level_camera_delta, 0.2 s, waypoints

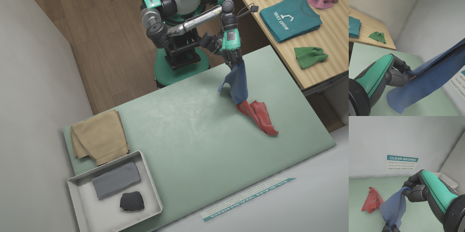R 277 834 516, 38 85 -37, -21 -31 -93, 0, tips 18 46 122, 24 59 127, 4 52 124, -12 49 122, -27 51 109. L 301 1002 556, 27 35 -90, -96 1 -28, 0, tips 16 -47 121, 24 -56 126, 4 -54 125, -13 -48 121, -28 -50 109. Base. Camera 1206, -2 96 29, 100 2 0

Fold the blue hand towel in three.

R487502492501488503500t502527484i496478490m501492496r500500500l500500500 L507495495506514500500t503477487i495522490m501510495r500500500l500500500 B500500500
